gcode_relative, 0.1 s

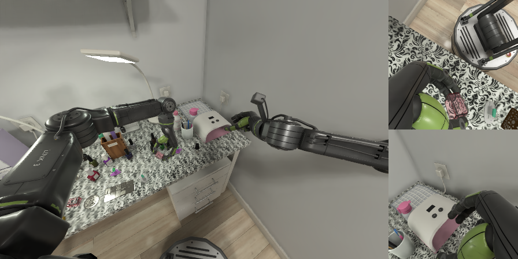R 522 -92 991, 38 66 -65, 86 -50 -1, 54, tips 15 12 125, 24 81 126, 6 82 125, -10 41 66, -22 39 59. L 439 205 850, -44 57 -69, 9 79 60, 33, tips 15 -21 124, 24 -70 125, 6 -70 125, -10 -43 56, -22 -42 50. Base. Head 7 42. Camera 106 10 1327, 73 9 -68, 12 -99 0

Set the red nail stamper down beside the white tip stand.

T1 G91 G1 X0.0 Y0.0 Z0.0 A0.0 B0.0 C0.0 S54.1
T2 G91 G1 X-6.8 Y2.4 Z-1.0 A-1.8 B4.2 C-4.6 S18.4
